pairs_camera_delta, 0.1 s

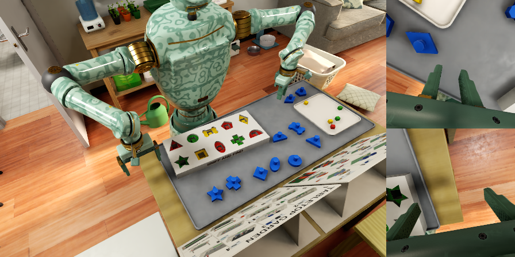R -179 130 816, 9 68 73, -88 40 -27, 110. L 421 -161 1080, 8 68 73, -66 58 -47, 30. Base. Camera 789, -9 -68 -73

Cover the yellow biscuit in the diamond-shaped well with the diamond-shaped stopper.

R: position x=+0 y=+0 z=+0 rotation rx=+0.0 ry=-0.1 rz=+0.1 | L: position x=+40 y=-15 z=+11 rotation rx=+0.3 ry=-1.4 rz=-2.2 | base forward=+0 left=+0 turn_left=+0.0
